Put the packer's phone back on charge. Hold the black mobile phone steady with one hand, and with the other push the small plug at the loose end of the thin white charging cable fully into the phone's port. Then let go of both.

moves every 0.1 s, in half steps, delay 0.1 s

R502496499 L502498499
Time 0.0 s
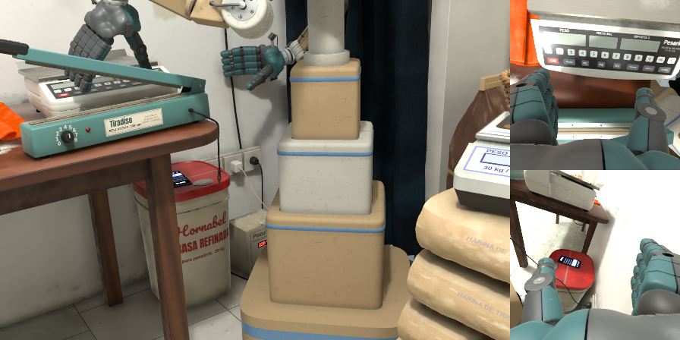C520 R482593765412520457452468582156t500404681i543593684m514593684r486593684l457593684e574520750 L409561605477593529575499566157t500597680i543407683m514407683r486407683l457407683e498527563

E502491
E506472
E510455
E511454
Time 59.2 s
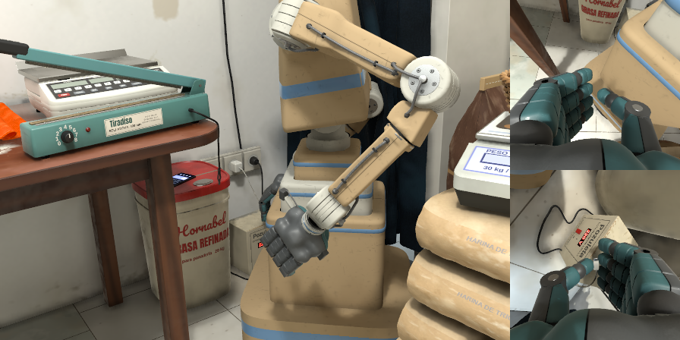C520 R505727751450586509416449516007t500484679i543516683m514516683r486516683l457516683e590613720 L515676570467572561579486560007t500518680i543485683m514485683r486485683l457485683e587564530

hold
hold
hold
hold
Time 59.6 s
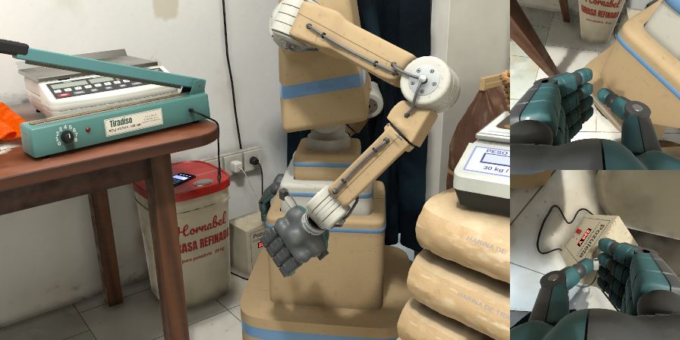C520 R505727751450586509416449516007t500484679i543516683m514516683r486516683l457516683e590613720 L515676570467572561579486560007t500518680i543485683m514485683r486485683l457485683e587564530

R500478500
R498454501
R495436504
R494426505t500505498i500497500m500498500l500497500
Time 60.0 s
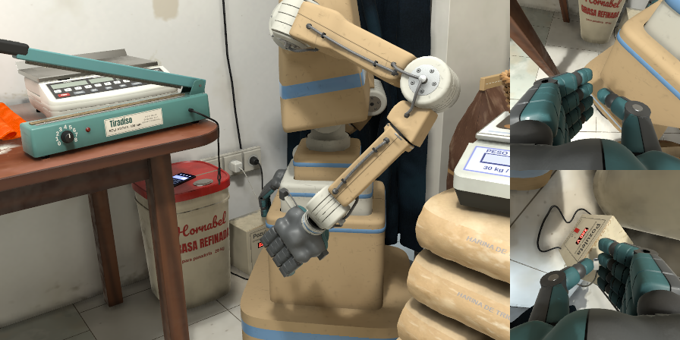C520 R505721751450586509415449516007t500484679i543516683m514516683r486516683l457516683e593611721 L515676570467572561579486560007t500518680i543485683m514485683r486485683l457485683e587564530

R492418503498502501500t500506498
R491412502498504501500t500507497i500497499m500497499r500497499l500497499
R488410501497504502500
R487408502495506504500i500496499r500496499l500496499
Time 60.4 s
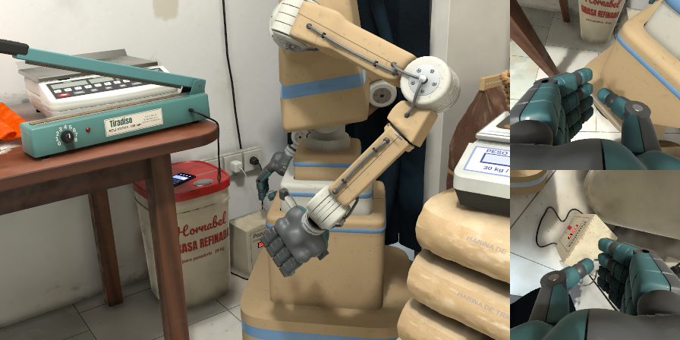C520 R503703751450586509416449518006t500485679i543516683m514516683r486516683l457516683e601604723 L515676570467572561579486560007t500518680i543485683m514485683r486485683l457485683e588564530

R486410501492510503500m500497499
R484408499491512504500
R482410496491512504500
R478410494489514506500
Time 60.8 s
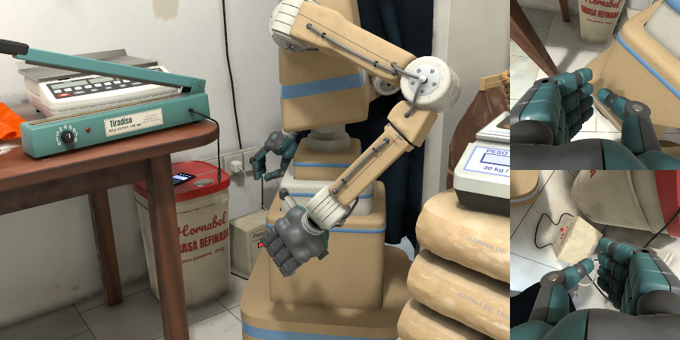C520 R501684751449586508419449527005t500485679i543516683m514516683r486516683l457516683e607596731 L515676570467572561579486560007t500518680i543485683m514485683r486485683l457485683e587564530

R471414492489514506500
R464418485491516504500
R451428474491518502500
R440438467490518500500
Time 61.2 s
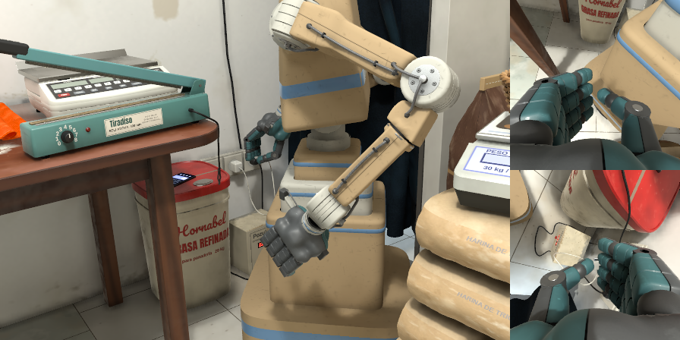C520 R494666748448585508424449540005t500485679i543516683m514516683r486516683l457516683e608589742 L515676570467572561579486560007t500518680i543485683m514485683r486485683l457485683e587564530

R433450460492518499500
R428464457495516496500
R422476453495516494500
R422490453497514492500t500505498i500497499r500497499l500497499
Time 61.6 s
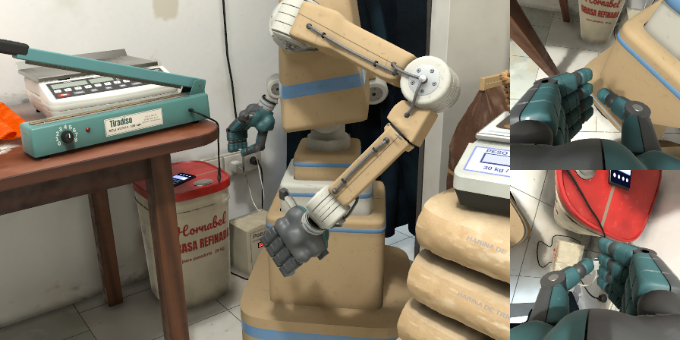C520 R480657740450586510429453552005t500485679i543516683m514516683r486516683l457516683e596604735 L515676570467572561579486560007t500518680i543485683m514485683r486485683l457485683e587564530

R419500455497510490500t500504499i500498499m500498499r500498499l500498499
R416506458500508487500
R414508465502506486500t500505498i500497499r500497499l500497499
R414508472503506488500t500507498m500497499
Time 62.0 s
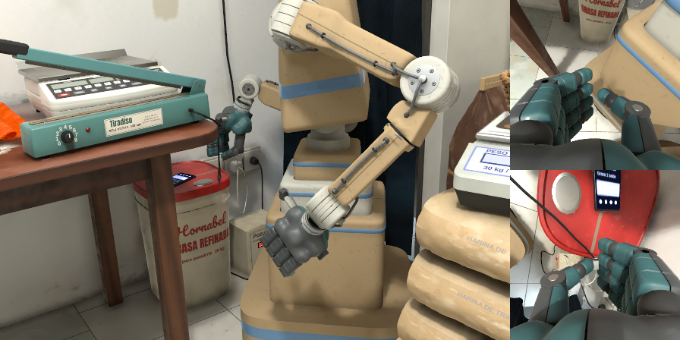C520 R462657731459590513430459558006t500484679i543516683m514516683r486516683l457516683e569623712 L515676570467572561579486560007t500518680i543485683m514485683r486485683l457485683e588564530

R414508482503506488500t500507497
R414508485503506488500
R419506485504504489500
R428504484504502492500
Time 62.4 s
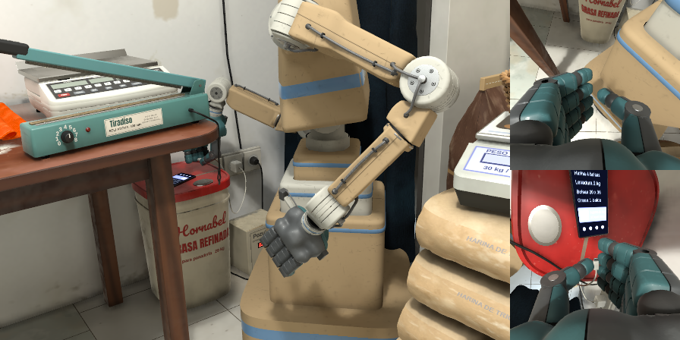C520 R443660727469594516428465560005t500485679i543516683m514516683r486516683l457516683e542627704 L515676570467572561579486560007t500518680i543485683m514485683r486485683l457485683e588564530

R444502485504502495500
R458500484504500495500
R469498486
R477498490502500499500t500505498
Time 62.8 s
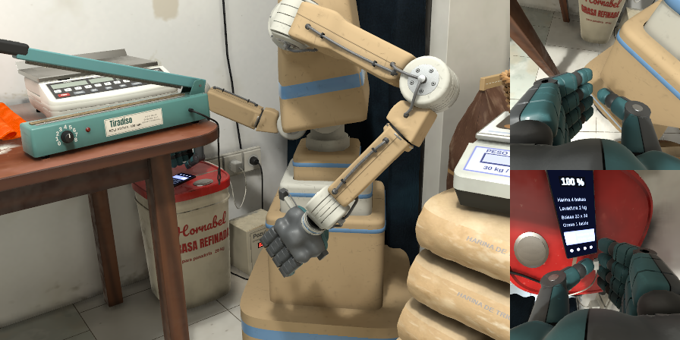C520 R431661723474595519427468560005t500485679i543516683m514516683r486516683l457516683e526625701 L515676570467572561579486560007t500518680i543485683m514485683r486485683l457485683e588564530

Rt500504499i500498499m500498499l500498499
hold
R501498502
hold
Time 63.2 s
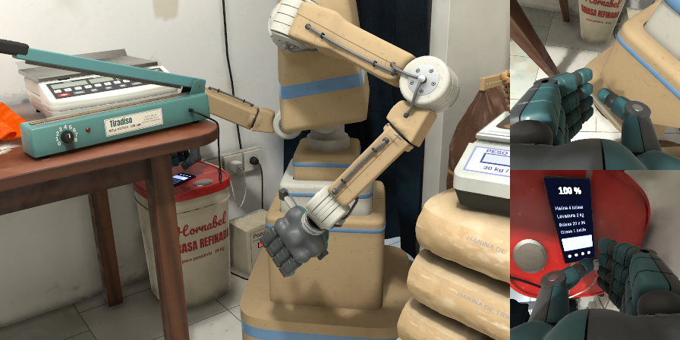C520 R429662722475595520427468560006t500484679i543516683m514516683r486516683l457516683e522624700 L515676570467572561579486560007t500518680i543485683m514485683r486485683l457485683e588564530

hold
hold
hold
hold
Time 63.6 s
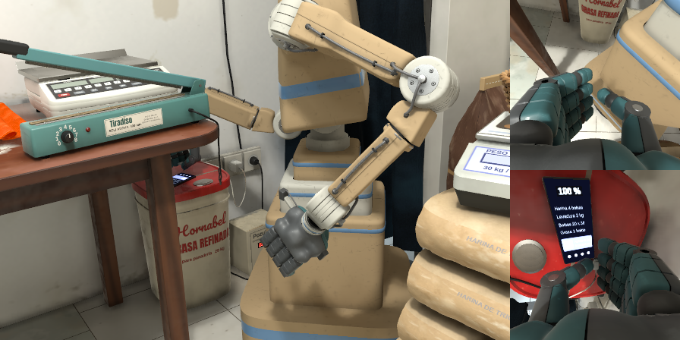C520 R429662722475595520427468560006t500484680i543516683m514516683r486516683l457516683e522624700 L515676570467572561579486560007t500518680i543485683m514485683r486485683l457485683e588564530

hold
hold
hold
hold
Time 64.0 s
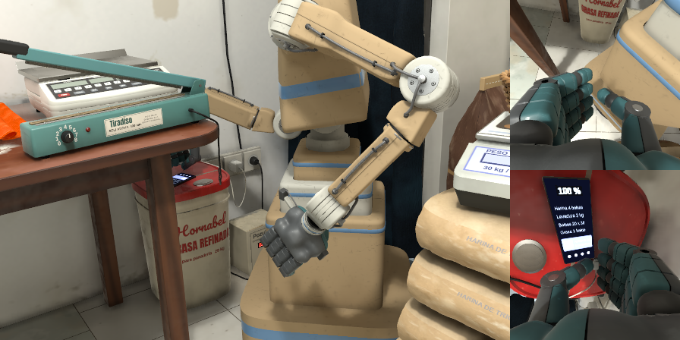C520 R429662722475595520427468560006t500484680i543516683m514516683r486516683l457516683e523624700 L515676570467572561579486560007t500518680i543485683m514485683r486485683l457485683e588564530

hold
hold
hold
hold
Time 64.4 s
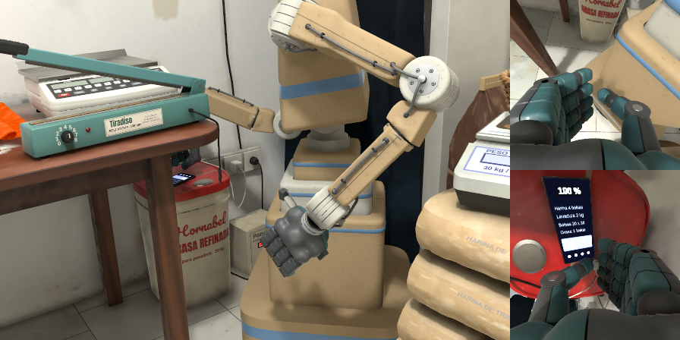C520 R429662722475595520427468560006t500484680i543516683m514516683r486516683l457516683e523624700 L515676570467572561579486560007t500518680i543485683m514485683r486485683l457485683e588564530

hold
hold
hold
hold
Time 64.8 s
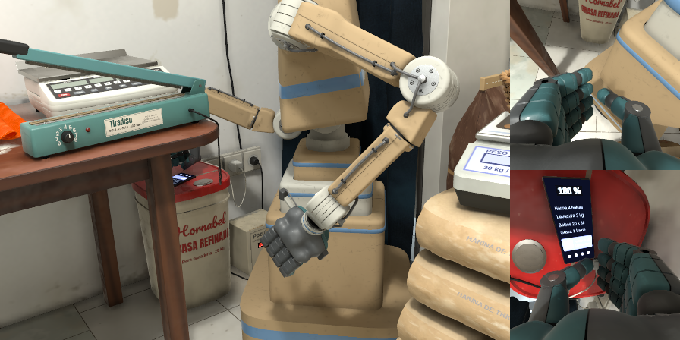C520 R429662722475595520427468560006t500484680i543516683m514516683r486516683l457516683e523624700 L515676570467572561579486560007t500518680i543485683m514485683r486485683l457485683e588564530

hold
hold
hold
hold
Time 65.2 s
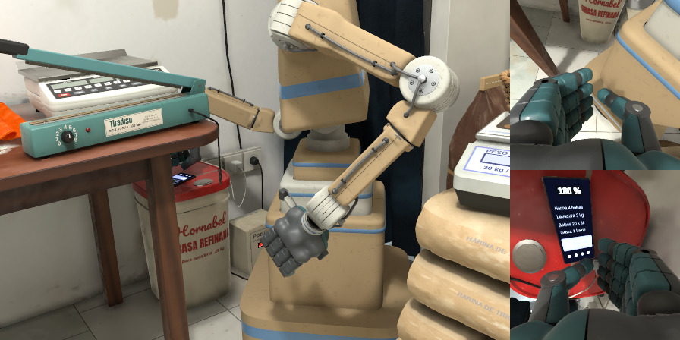C520 R429662722475595520427468560006t500484680i543516683m514516683r486516683l457516683e523624700 L515676570467572561579486560007t500518680i543485683m514485683r486485683l457485683e588564530

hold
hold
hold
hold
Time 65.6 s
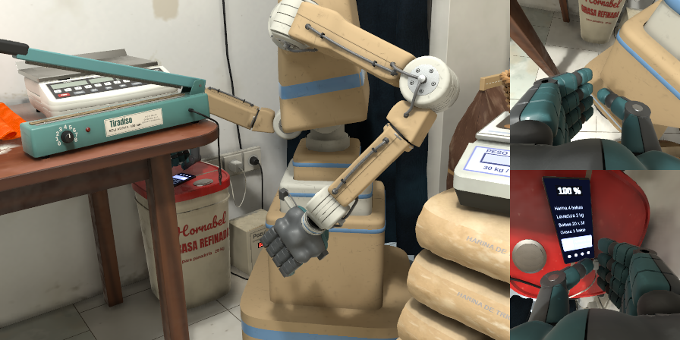C520 R429662722475595520427468560006t500484680i543516683m514516683r486516683l457516683e523624700 L515676570467572561579486560007t500518680i543485683m514485683r486485683l457485683e588564530

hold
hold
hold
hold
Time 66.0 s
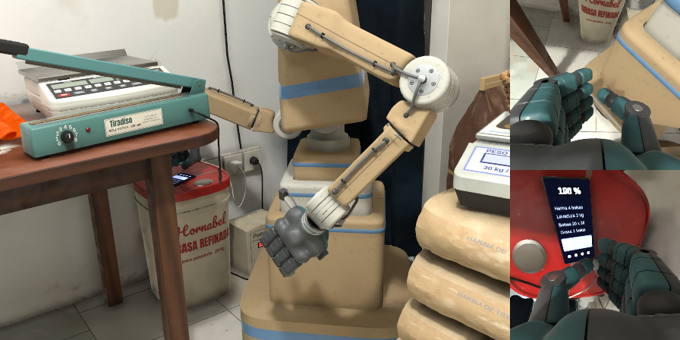C520 R429662722475595520427468560006t500484680i543516683m514516683r486516683l457516683e523624700 L515676570467572561579486560007t500518680i543485683m514485683r486485683l457485683e588564530

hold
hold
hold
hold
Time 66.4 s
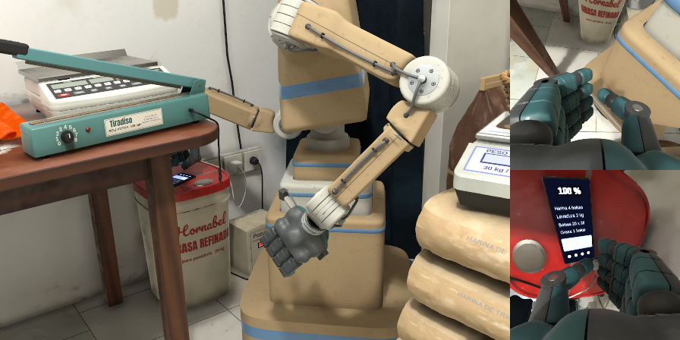C520 R429662722475595520427468560006t500484680i543516683m514516683r486516683l457516683e523624700 L515676570467572561579486560007t500518680i543485683m514485683r486485683l457485683e588564530

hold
R501496502 L501500502
R501494502e494510502 L503508500e497510500
Re490522503 L503518500e494518499
Re487530502 L502526499e493524498
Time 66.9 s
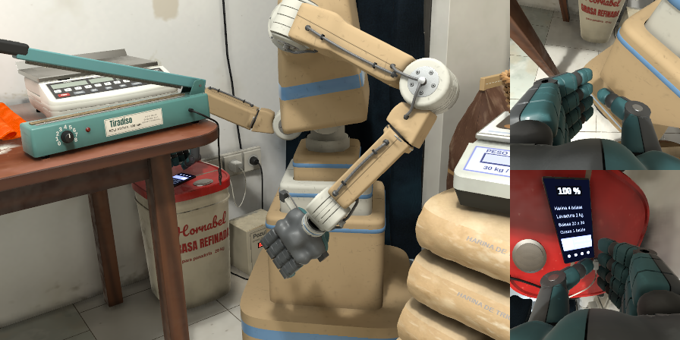C520 R429661722474595520427468560006t500484680i543516683m514516683r486516683l457516683e522625700 L515678570467572561579486560007t500518680i543485683m514485683r486485683l457485683e588565530

Re487530502 L500526500500500500500e492526499
R500498500e487528502 L501524502e493524500
Re488522501 L500518503e494520499
L498508501
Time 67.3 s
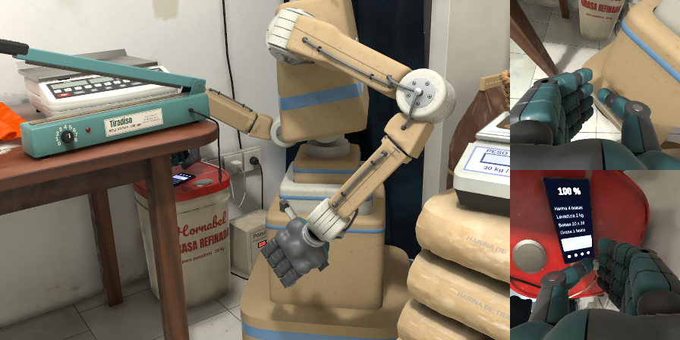C520 R429662722474595520427468560006t500484680i543516683m514516683r486516683l457516683e520631701 L515684570467572561579485560007t500518680i543485683m514485683r486485683l457485683e586570530

R501496502
hold
hold
hold
L498500504
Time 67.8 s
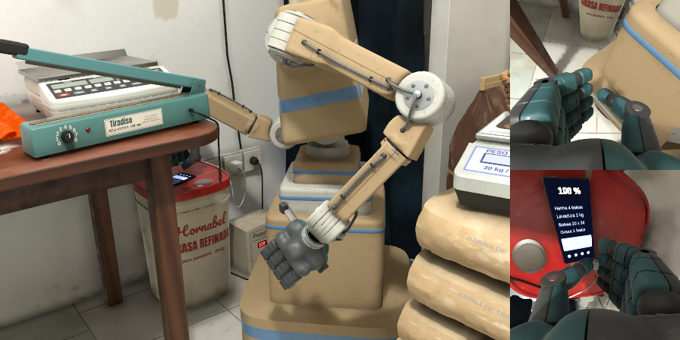C520 R429661722474595520427468560006t500484680i543516683m514516683r486516683l457516683e519632701 L515685570467572561579485560007t500518680i543485683m514485683r486485683l457485683e586571530

R504500502 L484502512504500505500t500496500i500504500m500504500r500504500l500504500
R507500502500498500500 L466506525506500508500
R508500504 L449510538507500510500i500504500m500504500r500504500l500504500
R511500504500498500500 L436512548510500510500t500496500i500504500m500504500r500504500l500504500
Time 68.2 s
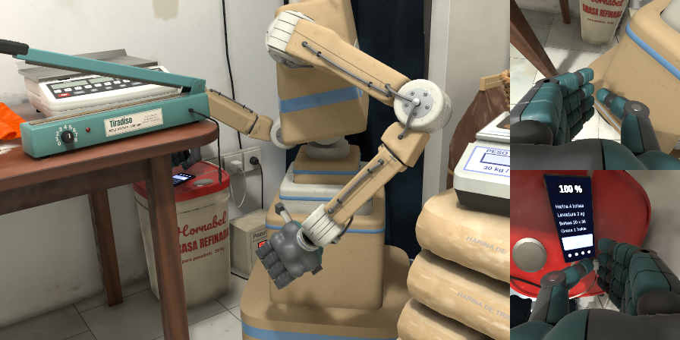C520 R430662722474595520426468559006t500484680i543516683m514516683r486516683l457516683e520633701 L509686574464569563579487559002t500516680i543488683m514488683r486488683l457488683e586576532

R511500504499498498500 L428512557511500512500t500496500i500504500m500504500r500504500l500504500
R511500504499496498500 L422510563512500513500t500496500
R511502504 L421504569513500510500t500493497i500503499m500503499r500503499l500503499
R512502503499498498500 L423502570513502510500t500482491i500508497m500508497r500508497l500508497
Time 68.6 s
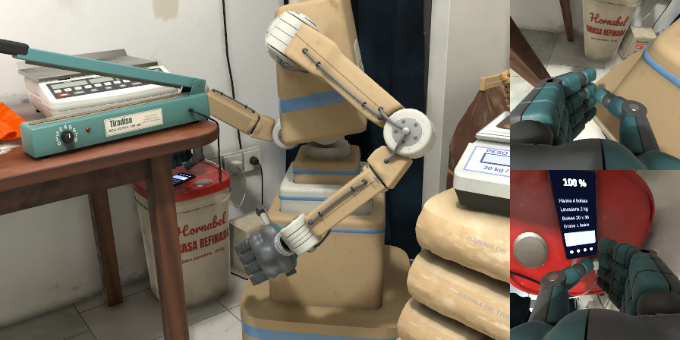C520 R432662723475595519425468558006t500484680i543516683m514516683r486516683l457516683e522633702 L493689587458559569580488558000t500512680i543492683m514492683r486492683l457492683e581592540

R511500504499498498500 L421500569511502512500t500471483i500513494m500513494r500513494l500513494
R512500506500496500500 L423500567510500510500t500476486i500510495m500510495r500510495l500510495
R514500505 L421498569510500510500t500483491i500507497m500507497r500507497l500507497
R514502505499498498500 L423498567510500510500t500489494i500505498m500504498r500504498l500505498
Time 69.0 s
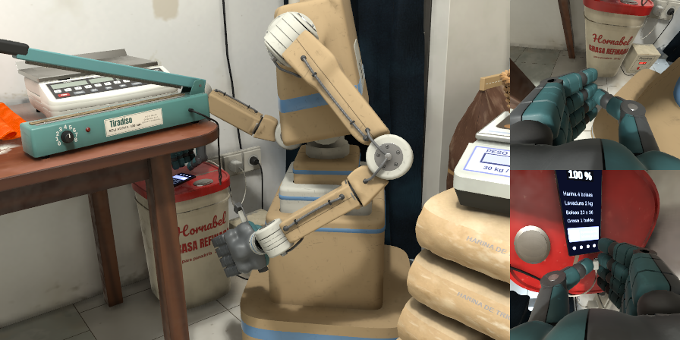C520 R434663724475595518423469556006t500484680i543516683m514516683r486516683l457516683e524634703 L475690603455549574581489557000t500508678i543494682m514494682r486494682l457494682e573608550

R511502504499498498500 L422498566510498510500t500494497i500502499m500501499r500501499l500502499
R511502504499498498500 L421500564509498508500t500500499i500501500m500499500r500499500l500501500
R512500503500496500500 L419500565506498508500t500504501i500499501m500497501r500497501l500499501
R512500503 L418502564504496509500m500497501r500497501
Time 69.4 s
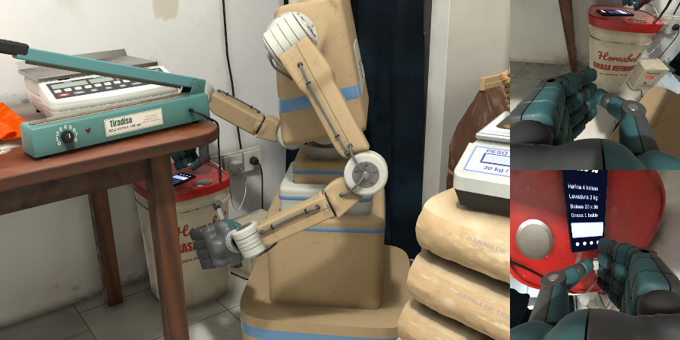C520 R436664725475595517422470555006t500484680i543516683m514516683r486516683l457516683e526634704 L458690617451540577582491557000t500509678i543493683m514493683r486493683l457493683e562620560

R511502504499498498500 L419504563504494509500
R510504503 L419506563503494508500
R508506504 L418508564500492507500
R507504502 L418510564500490507500t500489495i500506498m500504498r500504498l500506498
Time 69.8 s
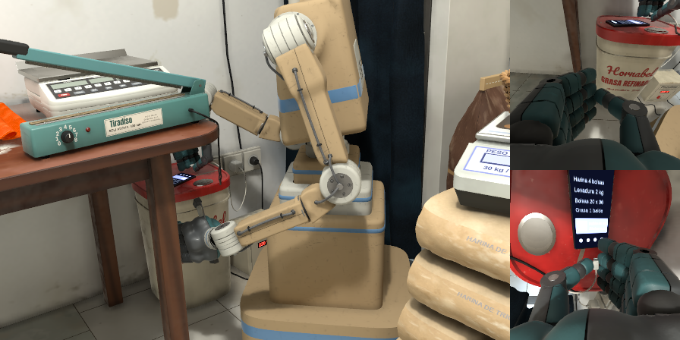C520 R438665726476596516421471554006t500484680i543516683m514516683r486516683l457516683e528634705 L439692631445534576580494560000t500512679i543492683m514492683r486492683l457492683e549629572

R507504502 L421506564499492508500t500477488i500511495m500510495r500510495l500511495
R504502502500498500500 L422498566499494508500t500470482i500514493m500513493r500513493l500514493
R503502500 L423486567497496510500t500477487i500511495m500509495r500509495l500511495
L425476566496496511500t500483491i500508497m500506497r500506497l500508497
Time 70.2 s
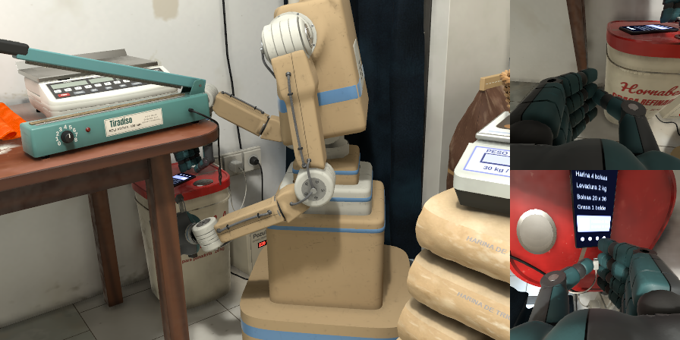C520 R439666726476596516421471553006t500484680i543516683m514516683r486516683l457516683e530635706 L421693646440530574577499564000t500507677i543494682m514494682r486494682l457494682e534634583

L425462556495496514500t500489494i500506498m500503498r500503498l500506498
L425446543496498518500t500494497i500504499m500501499r500501499l500504499
L433432530496500521500t500499499i500502500m500499500r500499500l500502500
L441418524497500522500t500504501i500500501m500496501r500496501l500500501
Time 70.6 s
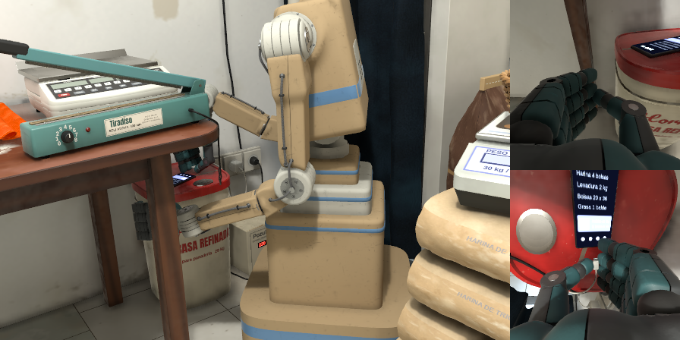C520 R439667726476596516421471553006t500484680i543516683m514516683r486516683l457516683e530635706 L404684658435525572576510565000t500508677i543494682m514493682r486493682l457494682e522635591

L461410524501504522500t500506502i500499501m500495501r500495501l500499501
L479406528504510522500
L500422540502520519500
L515440554498530514500t500496499i500503499m500500499r500500499l500503499
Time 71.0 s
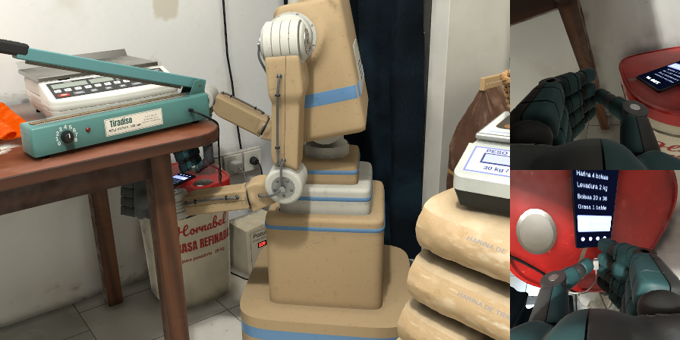C520 R439667726476596516421471553006t500484680i543516683m514516683r486516683l457516683e530635706 L397666664436514576576522561000t500512678i543491683m514491683r486491683l457491683e517635594

L525458556496534511500t500483491i500509496m500507496r500507496l500509496
L528468551494536509500t500471484i500514494m500512494r500512494l500514494
L532478546490536507500t500472483i500514494m500512494r500512494l500514494
L534484542489536506500t500479488i500511496m500509496r500509496l500511496
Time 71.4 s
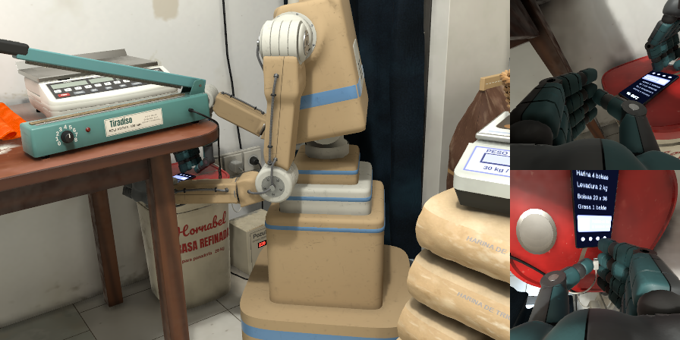C520 R439667726476596516421471553006t500484680i543516683m514516683r486516683l457516683e530635706 L402658676455514588587531539000t500507676i543494682m514494682r486494682l457494682e511635595

L535486536489536506500t500485491i500508497m500506497r500506497l500508497
L534490529488536504500t500490494i500506498m500503498r500503498l500506498
L532494523487532502500t500495497i500504499m500500499r500500499l500504499
L530496517487528502500t500500499i500502499m500498500r500498500l500502499
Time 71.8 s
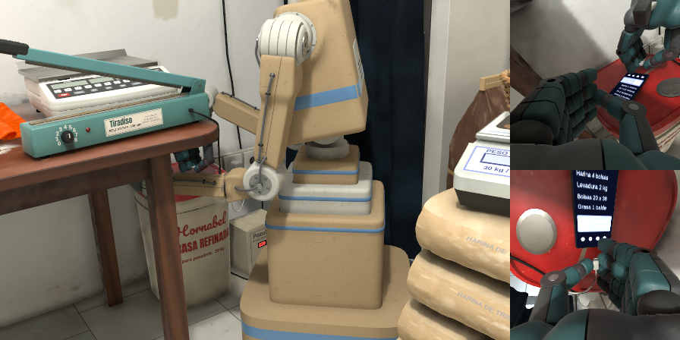C520 R439667726476596516421471553006t500484680i543516683m514516683r486516683l457516683e530635705 L410656684479521595592536513000t500508676i543494682m514494682r486494682l457494682e503633596

L527498510488524501500t500505501i500500501m500495501r500495501l500500501
L519496506491520502500t500506503i500499501m500495502r500495502l500499501
L515498504493514500500
L511496502496510501500t500504502m500496501r500496501
